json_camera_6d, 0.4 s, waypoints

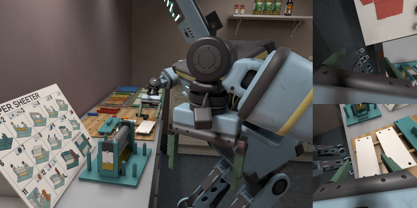R -44 64 1210, -16 86 -49, -98 -8 19, 91. L 85 126 412, -3 96 27, -85 -17 49, 110. Base. Camera 471, 3 -96 -27
{"right": {"position": [-0.044, 0.064, 1.210], "rotation": [-0.127, -0.513, -0.849, -0.978, -0.077, 0.193], "gripper": 0.091}, "left": {"position": [0.085, 0.126, 0.412], "rotation": [-0.520, 0.217, -0.826, -0.854, -0.166, 0.494], "gripper": 0.110}, "base": [0.000, 0.000, 0.000]}

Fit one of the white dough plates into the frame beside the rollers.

{"right": {"position": [-0.055, 0.108, 1.192], "rotation": [-0.118, -0.510, -0.852, -0.979, -0.085, 0.187], "gripper": 0.091}, "left": {"position": [0.085, 0.127, 0.412], "rotation": [-0.520, 0.217, -0.826, -0.853, -0.165, 0.494], "gripper": 0.110}, "base": [0.000, 0.000, 0.000]}
